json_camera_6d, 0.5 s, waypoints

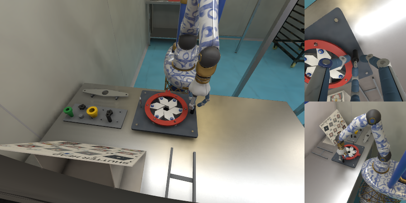R 209 13 687, 1 69 72, 41 66 -63, 28, tips 0 -22 146, 19 11 146, -19 11 146. Base. Camera 620, -1 -68 -73
{"arm": {"position": [0.209, 0.013, 0.687], "rotation": [0.913, -0.301, 0.274, 0.407, 0.658, -0.634], "gripper": 0.028, "thumb": [0.000, -0.022, 0.146], "index": [0.019, 0.011, 0.146], "middle": [-0.019, 0.011, 0.146]}, "base": [0.000, 0.000, 0.000]}

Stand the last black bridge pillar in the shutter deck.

{"arm": {"position": [0.134, -0.020, 0.644], "rotation": [0.960, -0.214, 0.182, 0.281, 0.695, -0.662], "gripper": 0.032, "thumb": [0.000, -0.023, 0.146], "index": [0.021, 0.012, 0.146], "middle": [-0.020, 0.011, 0.146]}, "base": [0.000, 0.000, 0.000]}
